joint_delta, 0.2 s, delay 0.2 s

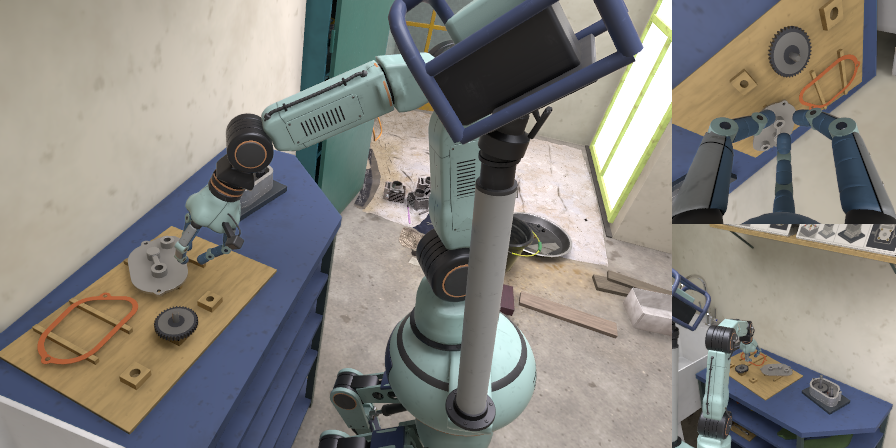R joints -22 -4 110 -7 39 9, 440 172 1016, 38 15 -91, 88 25 41, 25, tips 0 -20 147, 18 10 146, -18 10 146. Torso joints 153. Base. Camera 86 788 1607, 12 -80 -59, -97 -23 11

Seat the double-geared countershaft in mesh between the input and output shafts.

R416643308502724579501i501500500m499500500 B500500500
